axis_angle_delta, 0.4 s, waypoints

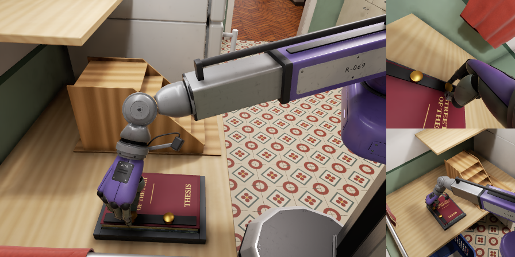R 529 497 56, 0 0 -100, -11 99 0, 0, tips 11 32 121, 16 62 122, 7 32 70, -8 28 65, -16 31 56. Base. Camera 288 774 576, 29 -73 -62, -92 -40 4

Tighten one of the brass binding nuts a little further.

position: 0.0 0.0 0.2; rotation: -0.65 -0.43 -0.63 0.3; gripper: 0.2; thumb: 0.0 -0.1 0.0; index: -0.1 0.0 0.0; middle: 0.0 0.0 0.0; ring: 0.0 0.0 -0.1; little: 0.1 0.0 0.0
base: 0.0 0.0 0.0
